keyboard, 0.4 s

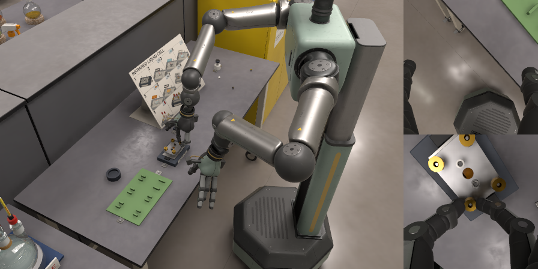R -85 1084 1143, -18 98 -5, -50 -5 87, 10, tips 0 -15 145, 23 91 138, 0 13 147, -23 91 138. L -16 1011 839, -41 90 -12, -27 1 96, 126, tips 0 72 146, 23 -102 129, 0 -73 147, -23 -102 129. Base. Camera 1146, 0 67 74, 100 0 0

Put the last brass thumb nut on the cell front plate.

R> x1 thumb 0 -6 1 middle 0 9 3 L> a8 f2 w8 i3 q7 x8 thumb 0 -9 1 middle 0 9 0
